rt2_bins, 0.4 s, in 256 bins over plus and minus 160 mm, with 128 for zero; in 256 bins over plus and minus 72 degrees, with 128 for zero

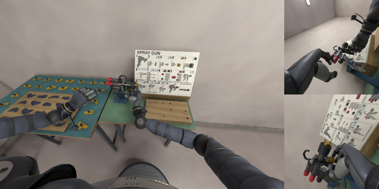R 539 154 980, 45 84 31, 88 -47 0, 15, tips 17 26 106, 18 68 108, 7 44 74, -10 40 66, -21 39 60. L 469 314 990, 89 -38 -26, 4 63 -78, 30, tips 15 -25 125, 24 -70 125, 6 -69 126, -10 -40 66, -21 -40 59. Base. Camera 129 10 1393, 67 8 -74, 12 -99 0

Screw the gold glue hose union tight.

0 128 128 128 128 128 128 234 128 130 128 129 120 128 128 128 128 128 128 128 128 128 128 128 128 128 128 128 128 177 128 128 128 128 128 128 128 128 128 128 128 128 128 128 128 128 128 128
